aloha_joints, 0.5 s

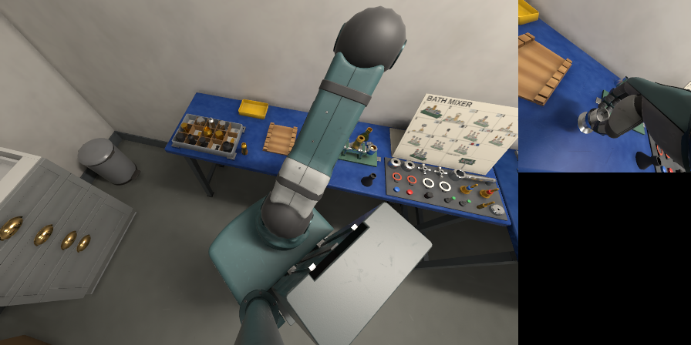R joints 68 34 139 -31 0, 230 -376 109, 0 0 -100, 38 -93 0, 25, tips 15 26 124, 21 66 125, 4 66 126. Torso joints 703. Base. Head -38 62. Camera -10 133 856, 37 -29 -88, -62 -79 0
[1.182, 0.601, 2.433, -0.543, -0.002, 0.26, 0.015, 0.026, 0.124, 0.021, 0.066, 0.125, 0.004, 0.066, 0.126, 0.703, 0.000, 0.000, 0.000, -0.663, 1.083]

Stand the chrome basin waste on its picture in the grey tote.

[0.945, 0.428, 2.461, -0.397, 0.000, 0.10, 0.016, 0.041, 0.120, 0.021, 0.057, 0.123, 0.005, 0.059, 0.123, 0.703, 0.000, 0.000, 0.000, -0.665, 1.083]
